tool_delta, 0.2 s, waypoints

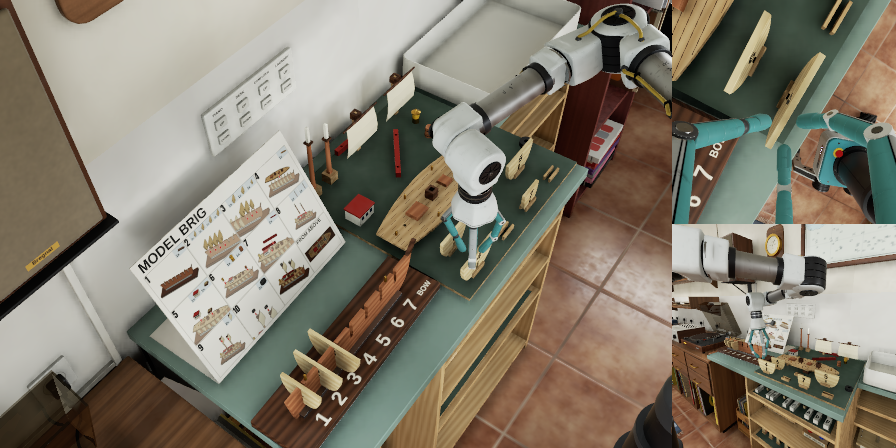R 206 1191 917, 7 99 9, 79 0 -62, 29, tips 0 -21 200, 18 11 200, -18 11 200. Base. Camera 2112, -4 76 64, 100 6 0

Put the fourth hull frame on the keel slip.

R498502515500501500501t500500500i500500500m500500500 B500500500
